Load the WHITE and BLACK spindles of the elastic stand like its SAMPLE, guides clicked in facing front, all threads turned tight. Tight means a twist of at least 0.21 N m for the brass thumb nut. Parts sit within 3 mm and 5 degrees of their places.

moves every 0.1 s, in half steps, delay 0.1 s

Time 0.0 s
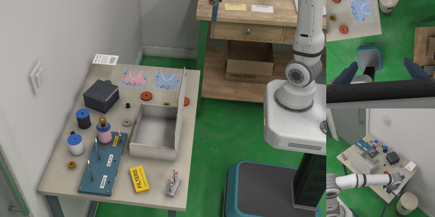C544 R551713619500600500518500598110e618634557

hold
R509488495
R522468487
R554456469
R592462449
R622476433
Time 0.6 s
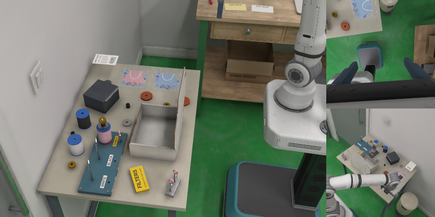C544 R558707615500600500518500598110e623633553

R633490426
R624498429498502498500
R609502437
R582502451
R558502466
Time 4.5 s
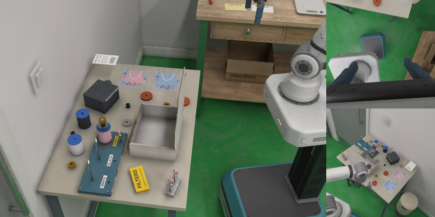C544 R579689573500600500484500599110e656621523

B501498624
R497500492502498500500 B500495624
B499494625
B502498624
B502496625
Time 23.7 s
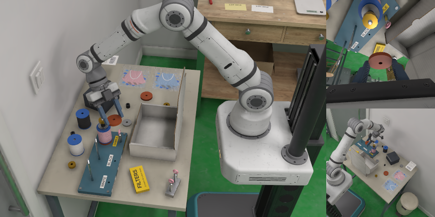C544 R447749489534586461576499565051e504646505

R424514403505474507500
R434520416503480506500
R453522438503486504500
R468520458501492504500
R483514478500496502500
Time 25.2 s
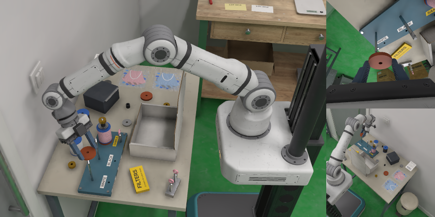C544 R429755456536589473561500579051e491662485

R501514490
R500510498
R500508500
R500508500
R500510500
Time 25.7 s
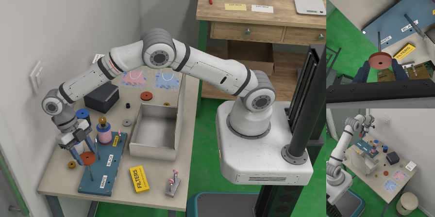C544 R429759454536589472561500579051e490664483

R500512500
hold
hold
hold
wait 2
R502518500
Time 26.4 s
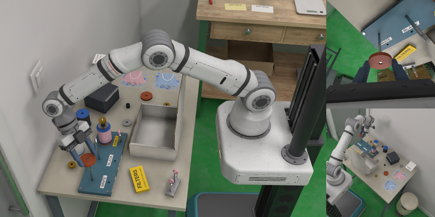C544 R429760454536589472561500579051e489665483

R502540502
R502560500
R500568500
R500584500
R502574500
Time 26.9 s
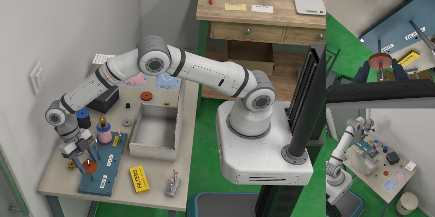C544 R429773454537589472561500579051e486670482

R502568500
R500564500
R502552500
R502534500500502500515
R502516500
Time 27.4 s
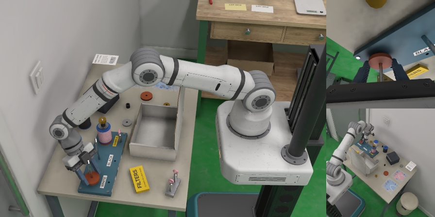C544 R429789454536589472561500579051e481680482

R502504500500500500500
hold
hold
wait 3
R495482505
R487462510500500500506
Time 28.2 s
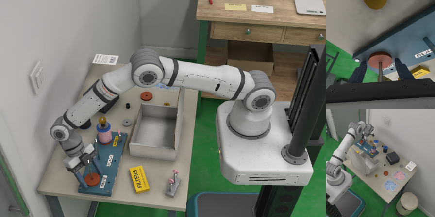C544 R429790454536589472561500579066e481682482

R472442520503494506500
R460432534508488513500
R447430559515478522500
R439438587520470530500
R442456609521464536500
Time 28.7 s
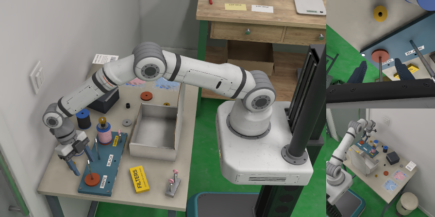C544 R421776461530593480555501584066e483676484

R449476618519464538500
R464500612515470534500
R473516596512476529500
R483524569507484519500
R489524542503492510500
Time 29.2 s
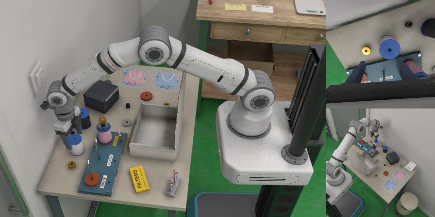C544 R409771488505600498530500595072e487667492

R496516519
R499506506502498502500
hold
hold
hold
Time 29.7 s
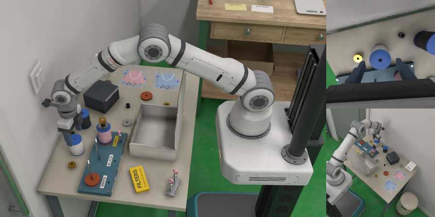C544 R408775494500600500526500597072e487667495

R500502500
R500506500
R498510500
R498512500
R498512498
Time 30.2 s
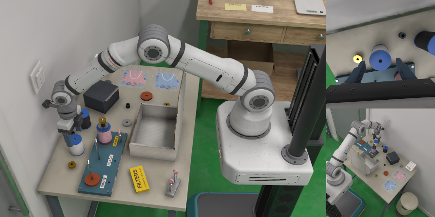C544 R407776494500600500526500597072e486668495

R500512498
R500512500
R500512500
R500512500
R500512500
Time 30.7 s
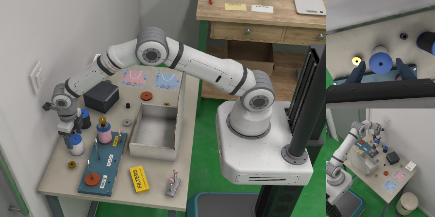C544 R407779494500600500526500597072e485670495

R500512500
R500510500
R500510500
hold
hold
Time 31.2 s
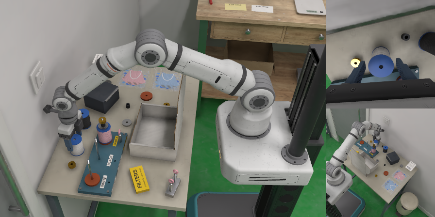C544 R407782494500600500526500597072e484672495

R502500500
hold
hold
R500498500500502500473
hold
hold
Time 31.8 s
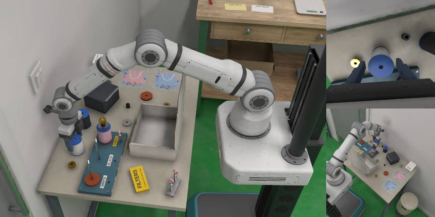C544 R407783493500600500526500596072e484672494

hold
hold
hold
R500492500
R502474498500498500500
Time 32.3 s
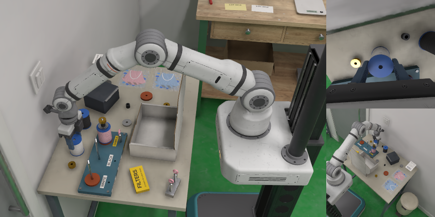C544 R407782493500600500527500596054e484672495

R507446489500496500500
R514420472500490500500
R524402454500486500500
R532394437500482500500
R537396427500478500500
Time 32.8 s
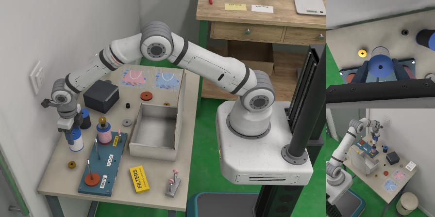C544 R410768489500600500521500598054e490662492

R542404420500478498500
R544418419500480498500
R540438424498484500500
R534460437498490500500
R524480454500494498500
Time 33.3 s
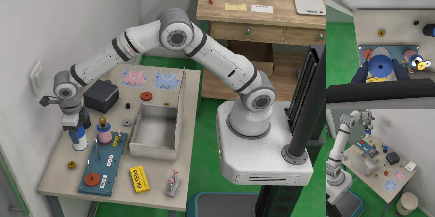C544 R420746469500600500504500600054e503647483

R514492472
R506500487500498500500
hold
hold
hold
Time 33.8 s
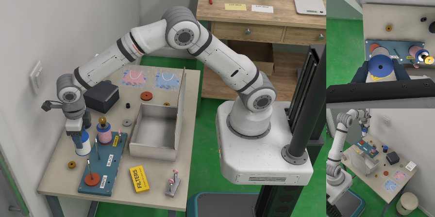C544 R424743462500600500500500600054e506645481

R510500481
R521504463
R523508459
R516512470
R508514485
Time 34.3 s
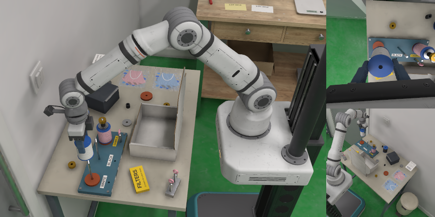C544 R427744457500600500500500600054e507644478

R503512494
R502508498
R500508500
R500510502
R500510502
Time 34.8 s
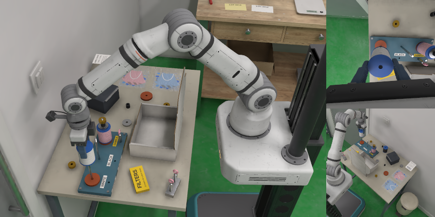C544 R428747455500600500500500600054e507645477

R502506500
R502502500
hold
hold
R500516500
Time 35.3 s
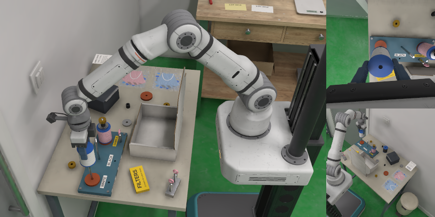C544 R428749455500600500500500600054e506645477

R500536500
R500554500
R500562500
R502566502
R500566500
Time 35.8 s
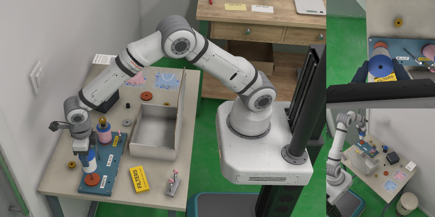C544 R428760455500600500500500600054e503649476

R500564500
R502560500
R502544500
R502530500500500500512
R500514500
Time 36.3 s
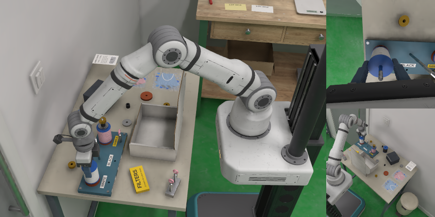C544 R428775455500600500500500600054e497656474

hold
hold
hold
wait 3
R500482500
R502464502500500500490
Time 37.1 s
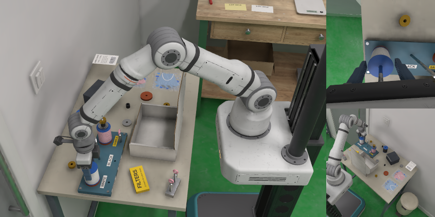C544 R428776455500600500500500600066e496657474

R513448504
R528444510
R549448536
R570456567
R578468599
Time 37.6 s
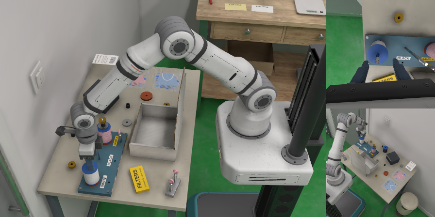C544 R433765458500600500500500600056e503648477

R572478614
R563490623
R555500628
R546512631
R538524632
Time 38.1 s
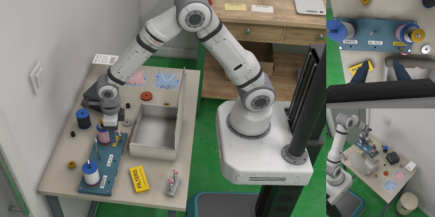C544 R449760486500600500500500600056e515636491

R529542629
R523556624
R513572615500500500500
R506584602
R498588579
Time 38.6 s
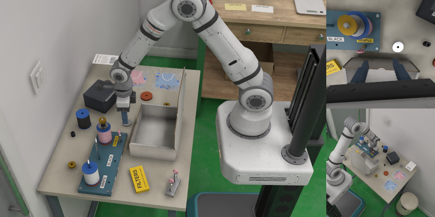C544 R456771518500600500500500600056e512639508

R493582553
R494562529
R494542515
R497520506
hold
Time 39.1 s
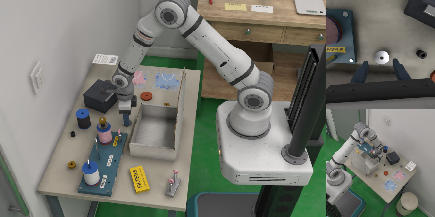C544 R455789531500600500500500600056e502651518

R500500500
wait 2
R500502500
R498506500
R496510501
R496510501
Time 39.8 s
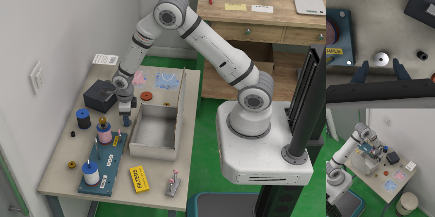C544 R455791532500600500500500600056e501653518

R498510500
R500512500
R500512500
R500512500
R500508500
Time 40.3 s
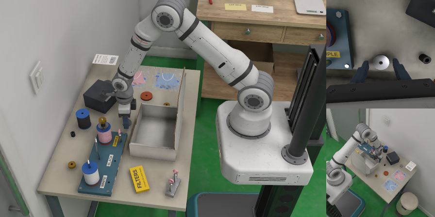C544 R454794532500600500500500600056e499655518

hold
R500500500
hold
hold
R500500500500500500473
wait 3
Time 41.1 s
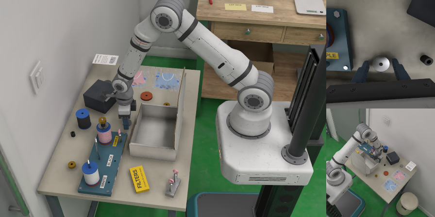C544 R454795532500600500500500600050e498656519

hold
hold
R502488500
R502470498
R500442486500498500500
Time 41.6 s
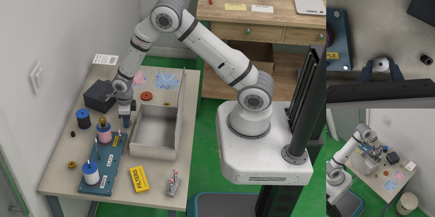C544 R454795532500600500500500600038e499655519

R499416466500496500500
R496398442500494500500
R493394420500490500500
R485402405500488498500
R476412396500488498500
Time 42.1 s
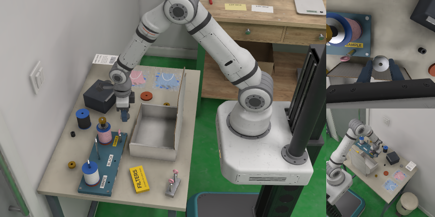C544 R454774521500600500496500600038e509642509

R465424392500488500500
R457436387500488500500
R448450384498486500500
R438462381498486500500
R430476382498488500500
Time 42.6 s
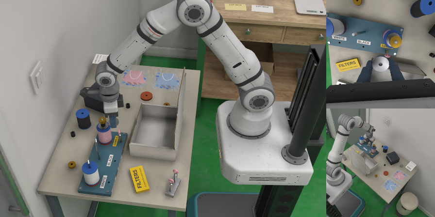C544 R445755493500600501485499599038e515636494

R426488385500490500500
R428498397500490500500
R436504412498492500500
R451508432
R468508454498498502500
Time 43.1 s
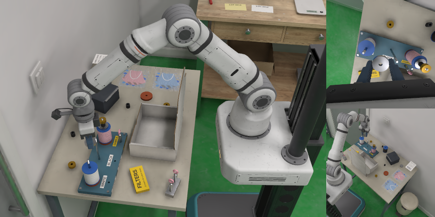C544 R428752465501600501476500597038e505645481

R482506474500498502500
R492502489
hold
hold
hold
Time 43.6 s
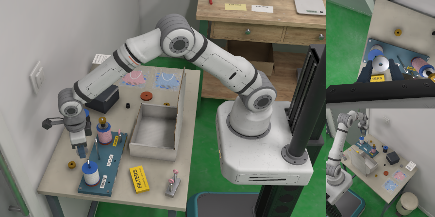C544 R423754458500600500475500597038e502649478

hold
R515504490
R526512480500500498500
R525520478
R513524488
R505522495
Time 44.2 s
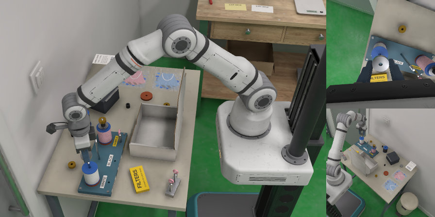C544 R427757455501600500475500597038e503649476

R502514500
R502508500
R500508500
R500510500
R500510500
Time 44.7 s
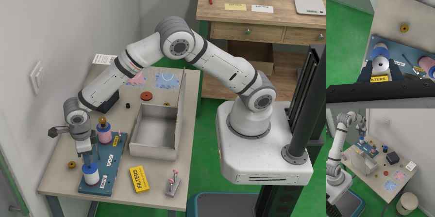C544 R428760455501600500475500597038e502650476

R500506500
hold
hold
hold
R502512500
R502526500
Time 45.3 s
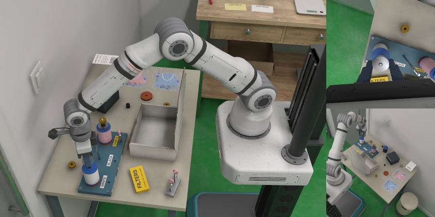C544 R428762455501600500475500597038e501651475

R500538500
R500538500
R500532502
R500522502500500500512
hold
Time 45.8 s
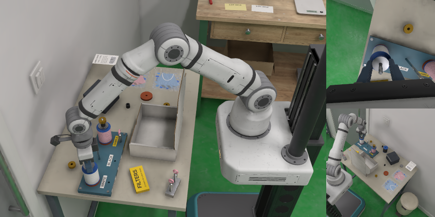C544 R428770455501600500475500597038e498655475

R502504500
hold
hold
R500498500
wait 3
R498482498
